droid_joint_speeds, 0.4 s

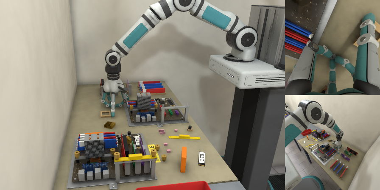R joints 3 55 80 0 45 23, 686 -28 802, 0 0 -100, 90 -44 0, 14, tips 0 -15 133, 105 -34 136, 9 13 133, -9 12 132, -105 -34 136. Torso joints 673. Base. Camera 761 1122 1332, -17 -91 -38, -98 18 1

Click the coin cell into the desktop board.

[0.00, -0.21, 0.07, 0.01, 0.15, 0.04, 1.00, 0.000, -0.003, 0.002, 0.009, -0.003, -0.009, 0.002, 0.001, 0.002, -0.001, 0.003, 0.003, -0.006, 0.001, -0.003, 0.000, 0.000, 0.000, 0.000]
